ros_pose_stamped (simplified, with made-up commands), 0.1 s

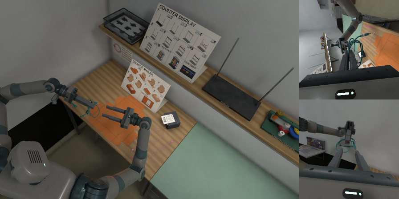R 539 -93 1223, 1 100 0, 100 -1 0, 51. L 526 -11 1256, -1 -93 -38, 0 38 -93, 5. Base. Camera -34 -419 2308, 57 7 -82, 28 -96 11
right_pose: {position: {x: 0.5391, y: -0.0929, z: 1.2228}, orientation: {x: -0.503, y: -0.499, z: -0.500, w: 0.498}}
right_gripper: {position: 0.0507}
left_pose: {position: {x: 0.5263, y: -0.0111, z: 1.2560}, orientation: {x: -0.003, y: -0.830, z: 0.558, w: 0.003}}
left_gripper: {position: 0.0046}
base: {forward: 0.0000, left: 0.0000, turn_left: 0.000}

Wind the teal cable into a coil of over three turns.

right_pose: {position: {x: 0.5391, y: -0.0921, z: 1.2229}, orientation: {x: -0.503, y: -0.499, z: -0.500, w: 0.498}}
left_pose: {position: {x: 0.5263, y: -0.0102, z: 1.2561}, orientation: {x: -0.003, y: -0.830, z: 0.558, w: 0.003}}
left_gripper: {position: 0.0000}
base: {forward: 0.0000, left: -0.0003, turn_left: 0.014}
